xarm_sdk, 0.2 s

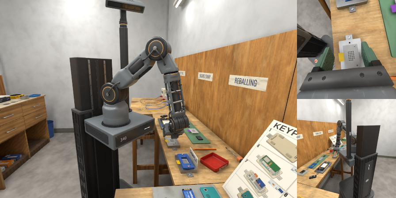R 281 217 62, -54 52 -66, 69 72 1, 69. Base. Camera 678 -438 434, -64 73 -22, 75 66 1
arm.set_servo_cartesian([280.6, 216.7, 62.5, 179.3, -48.5, 136.7])
arm.set_gripper_position(621)
base.move(0.0, 0.0, 0.0)

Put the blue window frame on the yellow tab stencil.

arm.set_servo_cartesian([277.6, 229.8, 65.4, 179.3, -48.5, 136.7])
arm.set_gripper_position(585)
base.move(0.3, 0.0, 0.0)
